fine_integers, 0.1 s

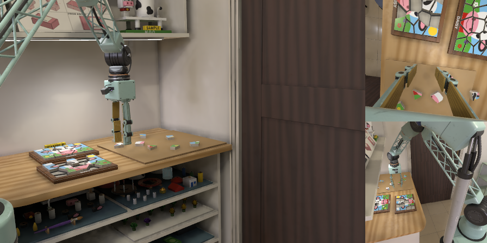R 714 466 77, -2 -1 -100, 1 100 -1, 67. Base. Camera -63 -883 425, 62 76 -18, 77 -64 -3
71404,46601,7664,-200,-31221,202,6696,0,0,0

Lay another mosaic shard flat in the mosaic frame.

77421,49647,7361,-597,-31460,37,6999,-9,1,1
